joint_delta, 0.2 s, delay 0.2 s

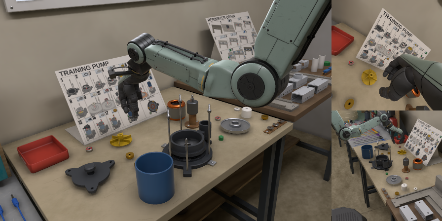R joints -18 14 89 -16 -71 25, 656 150 141, -1 -2 -100, 99 -11 -1, 34, tips 20 29 149, 31 82 150, 8 82 150, -13 48 80. Torso joints 820. Base. Camera -148 509 516, 78 -48 -40, -55 -83 -6

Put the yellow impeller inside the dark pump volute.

R517569321584642378497t500501500i500498500m500498500r500500500 B500500500
